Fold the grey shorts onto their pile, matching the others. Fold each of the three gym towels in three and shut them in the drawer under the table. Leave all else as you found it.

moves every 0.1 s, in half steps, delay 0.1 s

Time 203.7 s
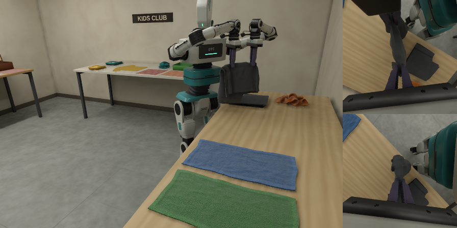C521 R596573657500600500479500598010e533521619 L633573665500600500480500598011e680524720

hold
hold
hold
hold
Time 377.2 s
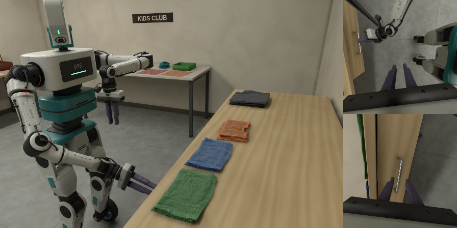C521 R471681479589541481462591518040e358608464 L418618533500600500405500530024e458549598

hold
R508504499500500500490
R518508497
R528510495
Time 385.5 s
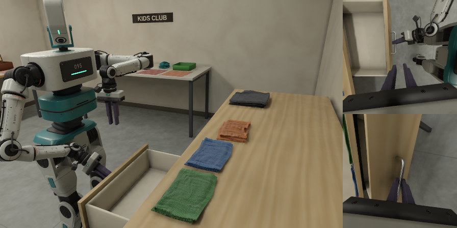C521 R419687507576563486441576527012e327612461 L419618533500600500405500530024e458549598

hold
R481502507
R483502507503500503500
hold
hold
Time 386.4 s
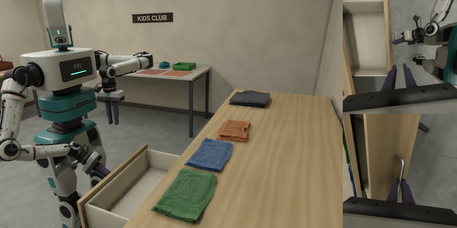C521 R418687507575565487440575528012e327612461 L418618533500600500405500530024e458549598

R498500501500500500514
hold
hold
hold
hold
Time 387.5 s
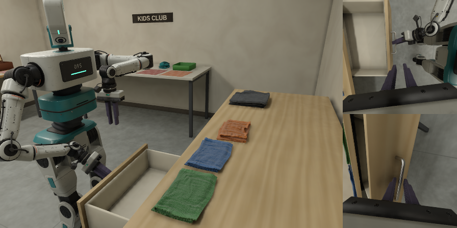C521 R417686507575565487440575528026e326612460 L418618533500600500405500530024e458549598

R465482509506500510500
R468480506506500510500
R474480504504500509500
R480484504503500507500
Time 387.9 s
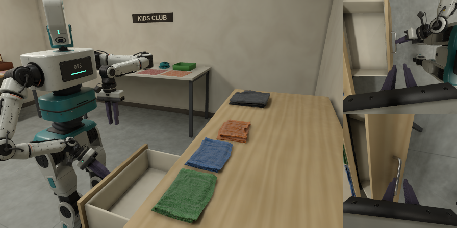C521 R410682509570571490434569531026e323609456 L418618533500600500405500530024e458549598

hold
hold
hold
hold
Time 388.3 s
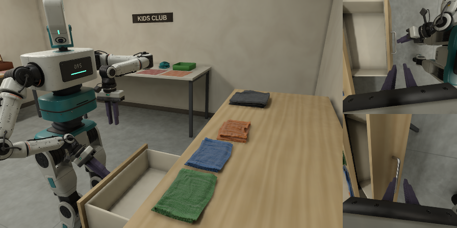C521 R408681509568573491433567532026e323608456 L418618533500600500405500530024e458549598

R496480491498502507524 L510502492500500500526
R492460479499502513500 L518504486499502498500
R490450474498502518500 L523504482
R491446471497504520500 L526504479
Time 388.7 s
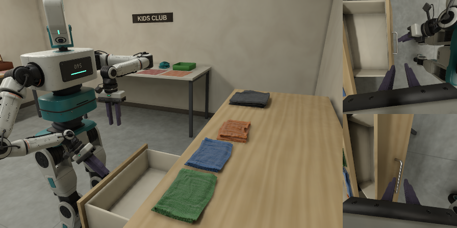C521 R407674506562578490428561532050e324605452 L422618531500600500405501531050e457549597

R489444472498504522500e525472471 L528504478499502498500
R490442469500504522500 L530506478
R490442468500502522500 L531506475499502496500
R490444468500502522500 L533506474
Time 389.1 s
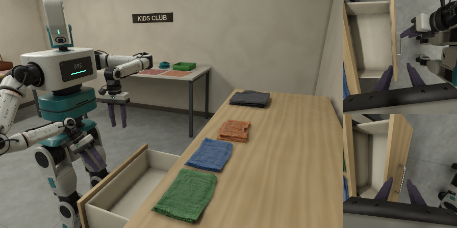C521 R404661499548587488420549534050e329598446 L428620526502600499405502532050e457550595

R491448465501502519500 L535504474499502498500
R494452464502502516500 L537506473499502496500
R502454461502502516500 L536506471499502496500
R511452457502502516500 L536506471499504496500
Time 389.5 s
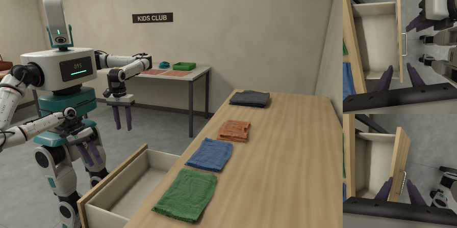C521 R403650491536593489414537535050e332591440 L436621520504600499406504534050e456550592

R519454454502502516500 L538506470
R526454451504500516500 L538506470497502497500
R534456448504500516500 L537506468497502497500
R541458445503502514500 L538506470499502496500
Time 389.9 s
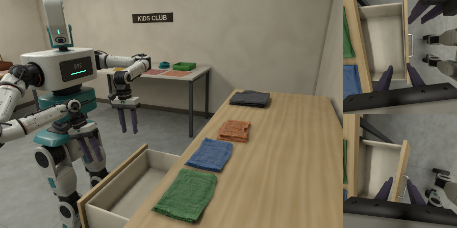C521 R408641482526596491411527536050e335585437 L443622514505600498407506535050e455550589

R548462447502502512500 L536506471
R552464446502500512500 L536506471499502498500
R556468444502500510500 L535506474499504496500
R558472445503502507500 L535506474
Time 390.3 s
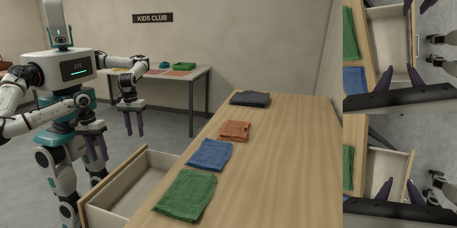C521 R418632470516598493409518537050e343580436 L451623507506600498407507537050e453551584

R559476447502502506500 L531506475497502497500
R560480449500500506500 L529506476
R560482451500500504500 L528504478499502498500
R557486454501502502500 L526504479499502498500
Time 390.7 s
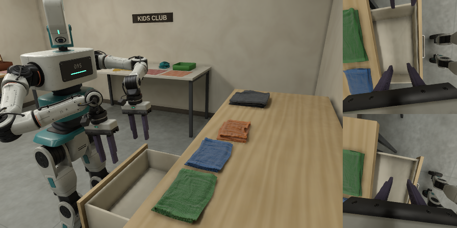C521 R431627458510599495408512538050e353577437 L457625502508600496408509538050e451552580

R554490457 L522504481
R548492464500500500500 L520502486499502496500
R528496478 L512500491
hold
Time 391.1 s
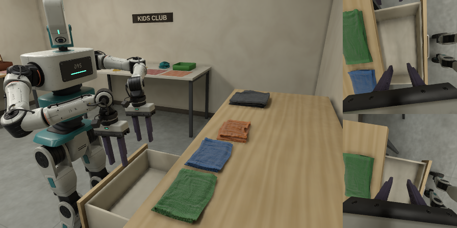C521 R442625450509600496408510539050e363574440 L462625498510599496409510540050e449553576

R499500498 L500500500
L500500500
B501500500
B508500499
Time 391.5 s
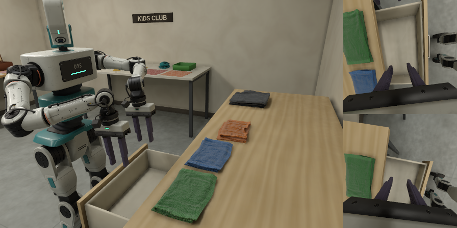C521 R442625449509599495408511539050e363574440 L462625498510599495409511540050e449553576

B521500497
B536500496
B548500495
B556500494
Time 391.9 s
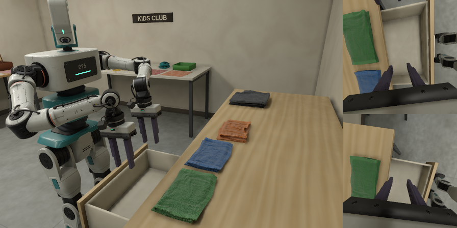C521 R453625442510599495409511540050e374574434 L474625491510599495409511541050e462553569

B558499493
B556499493
R500500500 B549500494
B539500495
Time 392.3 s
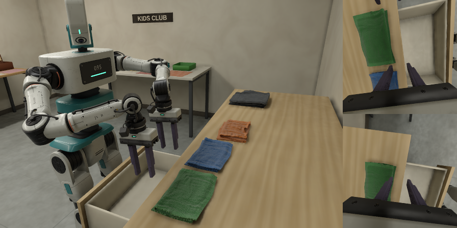C521 R473626429509599495410510542050e393574423 L495626477510599495410511542050e483553556

B526500497
B511500499
hold
hold
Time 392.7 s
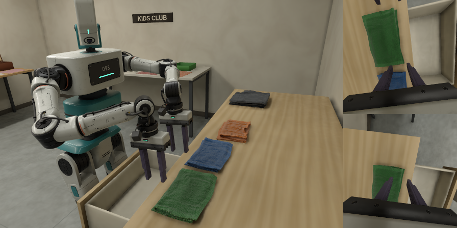C521 R479626425509599495410510542050e399574419 L501626473509599495410510543050e490553552

R501498502 L501498502 B501500499
R508502503500498500500 L507502506500498500500 B502500496
R514502508 L508502510 B502500492
R513500510500498500500 L507500512500496500500 B501500487
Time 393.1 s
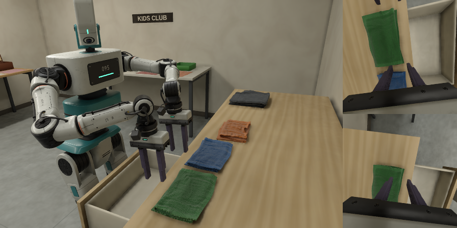C521 R478625425509599495410510542050e399574420 L501626473510599495410511543050e491553552

R513498512500496500500 L508498514500496500500 B500500484
R516500513500496500500 L511500517500496500500 B500500481
R519500516500494500500 L512500521500496500500 B500500480
R524500518500494500500 L515500522500494500500 B500500480
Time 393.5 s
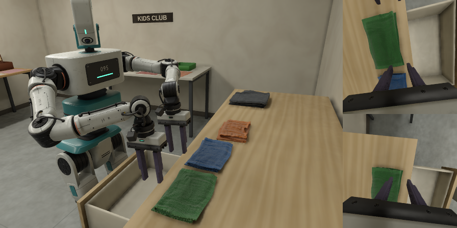C521 R475625423509599495411510544050e396574421 L499625471509599495412511545050e493552549

R527500520500494500500 L516500524500494500500 B500500482
R527500520500494500500 L516500524500494500500 B500500484
R524500518500494500500 L516500524500494500500 B500500487
R522500517500494500500 L513500523500494500500 B500500492
